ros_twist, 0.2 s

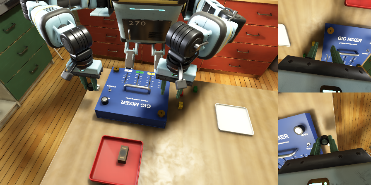R 565 -209 919, 0 1 -100, -11 -99 -1, 26. L 625 93 975, -2 0 -100, -24 -97 0, 42. Base. Camera 1014 -5 1420, -65 -2 -76, -5 100 2

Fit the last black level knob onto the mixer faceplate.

right_twist: {linear: {x: -0.018, y: 0.120, z: 0.139}, angular: {x: -0.03, y: -0.02, z: -0.05}}
right_gripper: {position: 0.001}
left_twist: {linear: {x: 0.000, y: 0.000, z: 0.000}, angular: {x: 0.00, y: 0.00, z: 0.00}}
left_gripper: {position: 0.042}
cmd_vel: {linear: {x: 0.000, y: 0.000}, angular: {z: 0.00}}
